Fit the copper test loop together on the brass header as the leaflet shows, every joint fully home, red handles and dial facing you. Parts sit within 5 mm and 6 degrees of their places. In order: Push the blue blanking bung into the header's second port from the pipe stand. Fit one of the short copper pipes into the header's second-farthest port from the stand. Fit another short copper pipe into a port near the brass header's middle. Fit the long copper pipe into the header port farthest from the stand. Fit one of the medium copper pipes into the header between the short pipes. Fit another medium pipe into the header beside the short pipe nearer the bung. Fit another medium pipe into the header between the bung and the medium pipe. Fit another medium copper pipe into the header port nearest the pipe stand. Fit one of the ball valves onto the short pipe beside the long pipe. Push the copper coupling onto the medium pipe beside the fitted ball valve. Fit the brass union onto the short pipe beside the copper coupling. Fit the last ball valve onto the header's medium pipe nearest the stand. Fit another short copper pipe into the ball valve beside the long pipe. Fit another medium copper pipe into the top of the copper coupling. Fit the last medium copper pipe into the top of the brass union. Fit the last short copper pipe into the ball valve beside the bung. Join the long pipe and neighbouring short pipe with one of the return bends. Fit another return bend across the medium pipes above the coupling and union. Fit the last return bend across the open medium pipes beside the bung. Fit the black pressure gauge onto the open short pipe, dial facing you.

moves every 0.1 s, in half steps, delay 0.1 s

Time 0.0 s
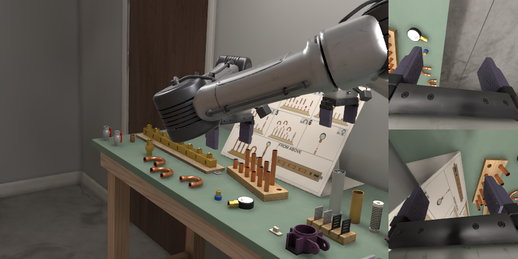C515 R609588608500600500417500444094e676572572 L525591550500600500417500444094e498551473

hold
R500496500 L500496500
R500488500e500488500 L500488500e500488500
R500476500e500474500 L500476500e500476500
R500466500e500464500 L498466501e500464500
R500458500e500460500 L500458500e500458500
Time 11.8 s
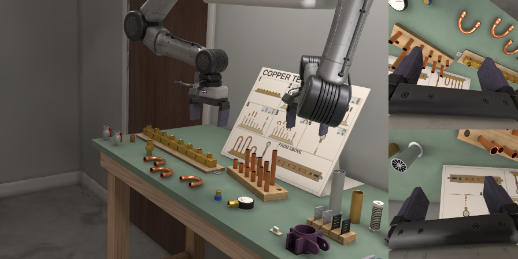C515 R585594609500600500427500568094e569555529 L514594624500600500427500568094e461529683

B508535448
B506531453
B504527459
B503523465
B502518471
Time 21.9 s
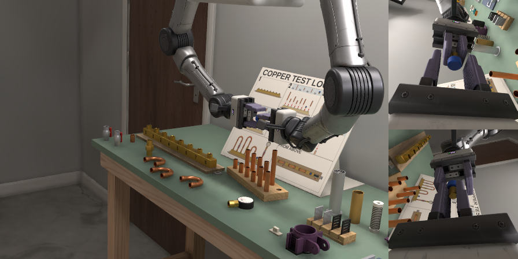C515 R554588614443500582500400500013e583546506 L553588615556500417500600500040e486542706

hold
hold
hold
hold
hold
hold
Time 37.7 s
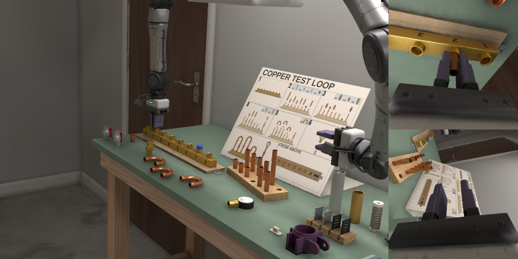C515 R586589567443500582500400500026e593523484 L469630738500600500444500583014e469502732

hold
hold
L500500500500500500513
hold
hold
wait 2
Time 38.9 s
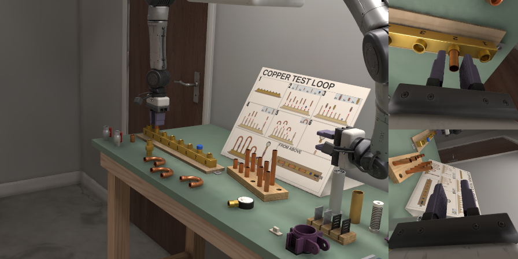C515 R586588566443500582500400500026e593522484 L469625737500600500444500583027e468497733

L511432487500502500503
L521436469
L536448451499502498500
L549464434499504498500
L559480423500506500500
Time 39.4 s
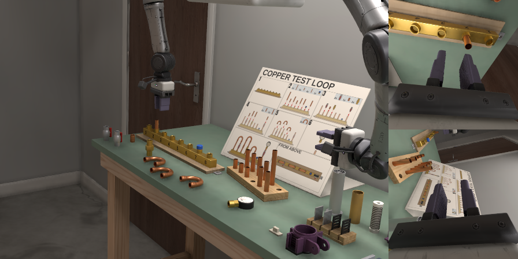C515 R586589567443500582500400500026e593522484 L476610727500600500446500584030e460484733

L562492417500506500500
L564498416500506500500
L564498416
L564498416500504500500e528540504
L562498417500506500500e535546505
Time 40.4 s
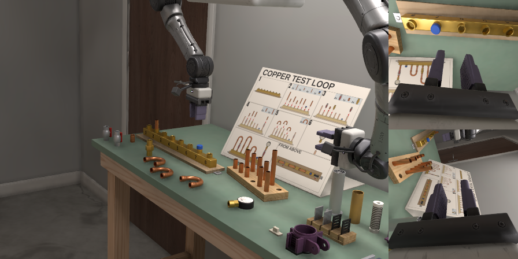C515 R586588567443500582500400500026e593523484 L511608681500600500454500589030e476508732

L561498415500506500500e565570480
L565498417500506500500e565570473
L564498416500504500500e566572466
L564498416500504500500e570570461
L562498417500506500500e571566456
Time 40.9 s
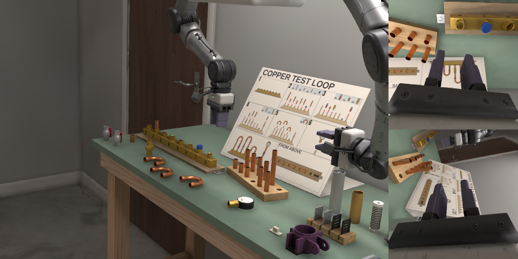C515 R586589566443500582500400500026e593523484 L529607658500600500459500591030e494528724

L562498417500506500500e570562449
L562498417500504500500e571558444
L559502419500504500500e569552440
L553508429e559542442
L542514445e544532453
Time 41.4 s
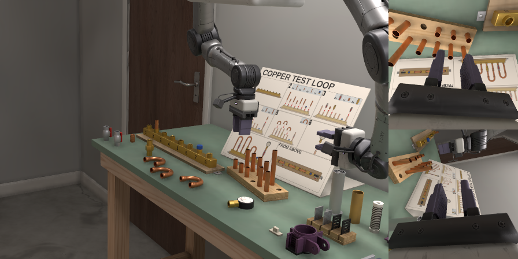C515 R586588566443500582500400500026e593522484 L545608636500600500462500593030e513543709

L524520470
L509520488500502500500
hold
hold
hold
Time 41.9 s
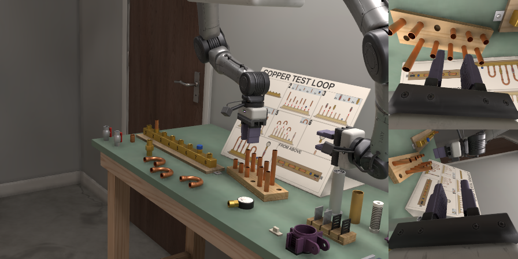C515 R586588566443500582500400500026e593522484 L548611631500600500463500593030e516546704

L500518500
L500536500
L500544500
L500546500
L500548500
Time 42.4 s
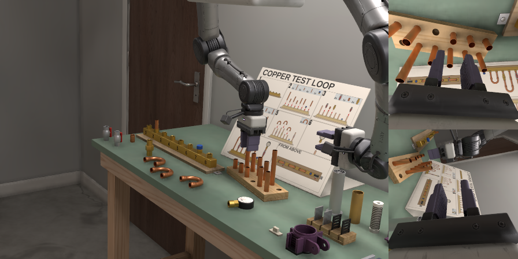C515 R586589566443500582500400500026e593522484 L548620632500600500463499593030e516548701

L500550500e504506486
L500550500e506506487
L500548500
L498544501
L500540500
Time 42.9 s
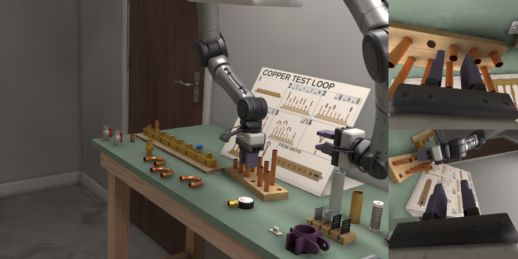C515 R586589566443500582500400500026e593522484 L548634632500600501463499593030e516550697

L502532499
L500524500
L498514501
hold
L502500499
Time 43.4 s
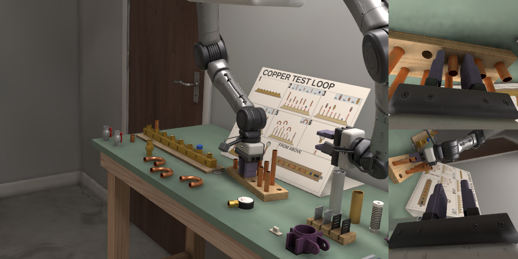C515 R586589566443500582500400500026e593522484 L548639632500600500463499593030e516551694

L502500499499500498470
hold
hold
hold
hold
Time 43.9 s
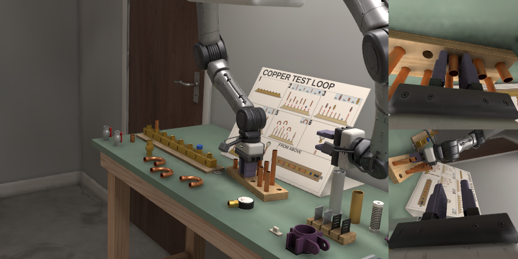C515 R586589566443500582500400500026e593522484 L549639631501600500463500593015e516551694

hold
L500496500
L500478500
L499458503e503488521
L495440508e499482533
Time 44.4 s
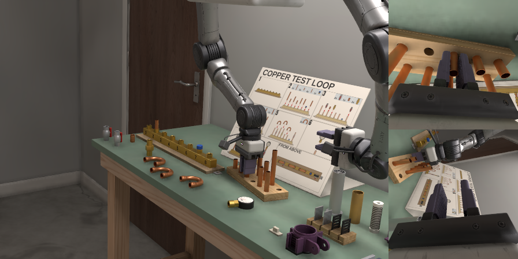C515 R586588566443500582500400500026e593522484 L548635632501600500463500593014e516550696

L489428516499498503500e488480539
L474434531499496503500e473474549
L461446551500494500500e457466558
L446466569500494500500e443458561
L437482579500494500500e434452562
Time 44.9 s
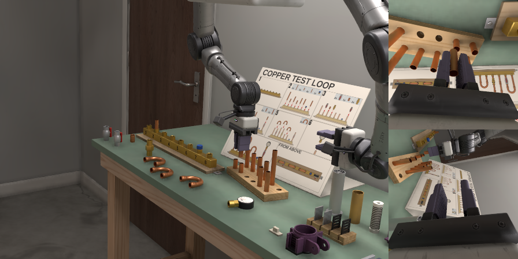C515 R586588566443500582500400500026e593522484 L540619642500600500460500592014e507542711

L434492585500494500500e432446558
L434496585500492500500e432442554
L434496585500492500500e432440547
L433496584500494500500e434436541
L431496585500494500500e438434537
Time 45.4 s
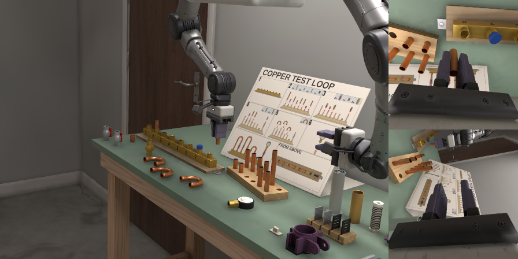C515 R586588566443500582500400500026e593522484 L522617666500600499454501589014e488525725

L434496585501494502500e441434530
L434496585501494502500e445434525
L433498584500492500500e449434521
L433498584502492499500e452436517
L434496585500494500500
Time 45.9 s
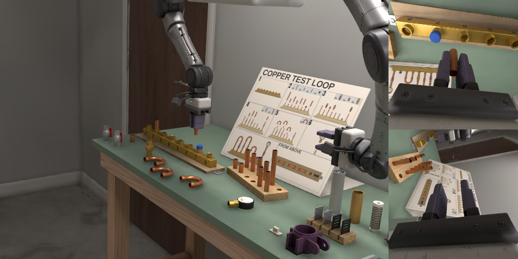C515 R586589566443500582500400500026e593522484 L503616689500600500448500585014e473507732

L434496585500494500500
L436498584500494500500
L441506574500494500500
L452512561
L470518539
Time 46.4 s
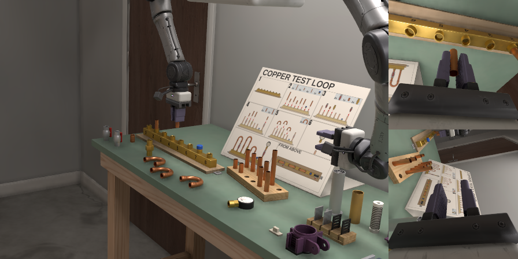C515 R586589566443500582500400500026e593522484 L487617710500600500444500583014e465495733

L485522518
L496516505
hold
hold
hold
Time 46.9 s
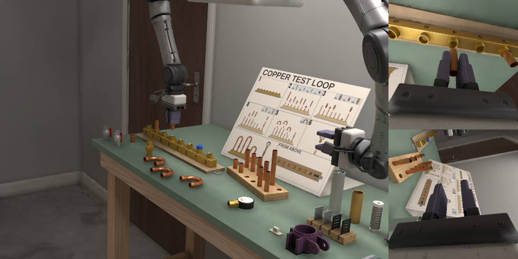C515 R586589566443500582500400500026e593522484 L485620713500600500444500583014e466497733

L501514502
L501526502
L502528499
L500522500
L500518500
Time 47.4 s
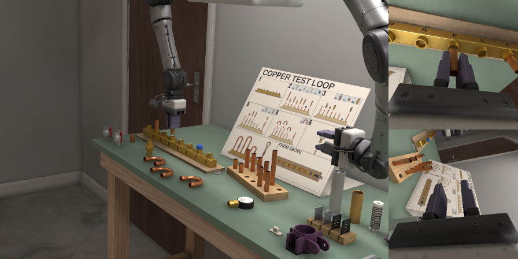C515 R586589566443500582500400500026e593522484 L485626713500600500444500583014e468502732

L500514500e512514500
L500514500
L500516500
L500516500
L500514500
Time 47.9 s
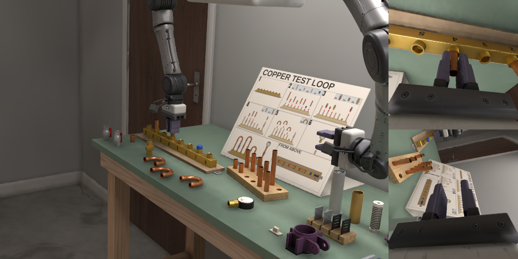C515 R586588566443500582500400500026e593522484 L485630713500600500444500583014e470506731

L500508500
hold
hold
L500500500
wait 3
L500500500500500500513
hold
hold
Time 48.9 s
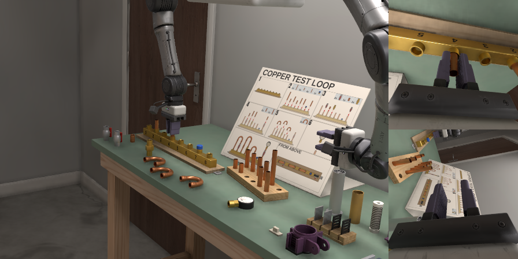C515 R586588566443500582500400500026e593522484 L485630713500600500444500583014e470506731

hold
hold
hold
L500494500
L500476500
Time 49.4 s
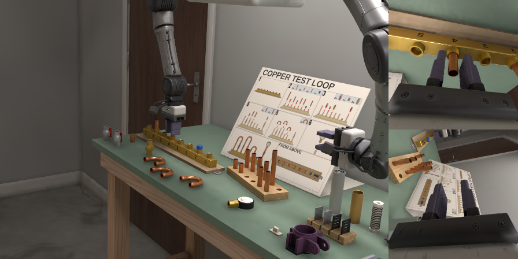C515 R586588566443500582500400500026e593522484 L485630713500600500444500583027e470506731

L502456499500500500503
L502438496
L511430484
L529432467
L546444448
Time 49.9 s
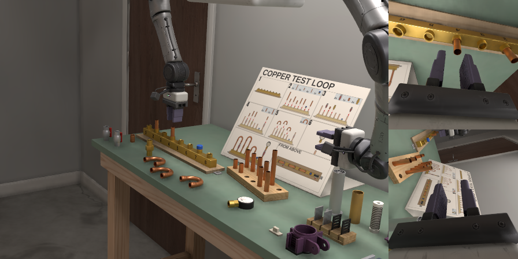C515 R586589567443500582500400500026e593522484 L488614709500600500444500583030e464493733

L558464433500498500500
L565480422
L570490417e539552500
L570496417500498500500
L571496416
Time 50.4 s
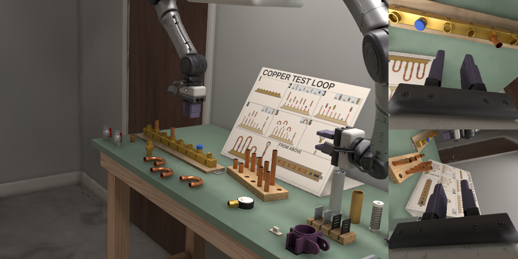C515 R586589567443500582500400500026e593523484 L506608688500600500443500582030e471503733

L569494415
L570494417e559570482
L570496417500498500500e565572476
L570496417e566572470
L568496418e567572465
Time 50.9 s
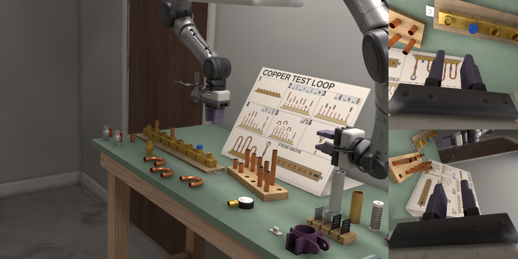C515 R586589566443500582500400500026e593522484 L525606665500600500442500581030e488522727

L571494419e571568458
L570494417500498500500e573566450
L569494415e574562445
L570496417e574556440
L571494419e574550436
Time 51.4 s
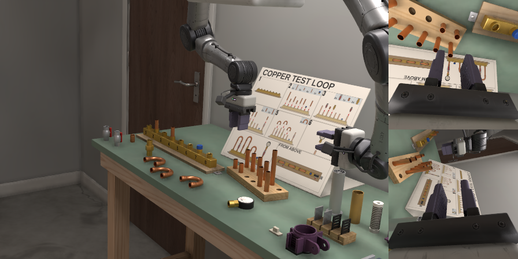C515 R586588566443500582500400500026e593522484 L544605642500600500441500581030e508540713

L570494417500498500500e573544431
L570496417e571538428
L567500421e567532428
L559506430e558526433
L544512444e542518445
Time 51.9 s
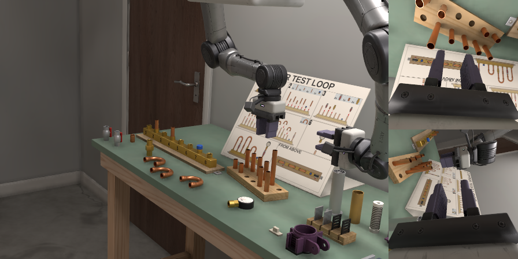C515 R586589566443500582500400500026e593523484 L563605621500600500440499580030e527550693

L527518468e522510466
L512520486e507504484
hold
hold
hold
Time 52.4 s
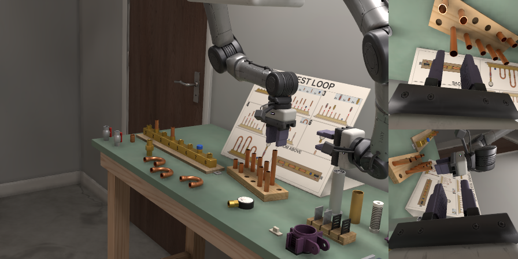C515 R586589566443500582500400500026e593522484 L566608616500600500440500580030e530551688

L501518502
L500534500
L497540499
L500540500
L501540502
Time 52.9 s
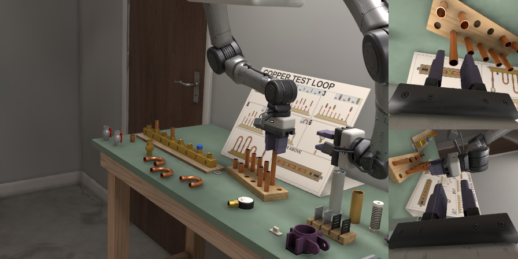C515 R586589566443500582500400500026e593522484 L567616616500600500440500580030e528553686

L500540500e500504493
L500534500e501502495
L501526502e499502494
L500514500e498500497
hold
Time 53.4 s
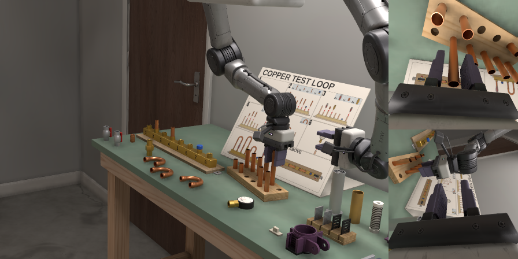C515 R586588566443500582500400500026e593522484 L566624616500600500440500580030e528553684

hold
L500500500499498498470
hold
L500500500500500500500
hold
hold
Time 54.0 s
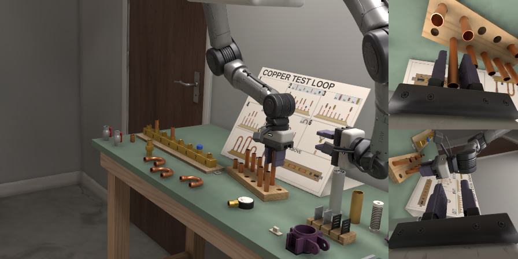C515 R586589566443500582500400500026e593522484 L567624616500600500440500580015e528553684

hold
L499496498
L499478498
L498458501
L498436504e504490523
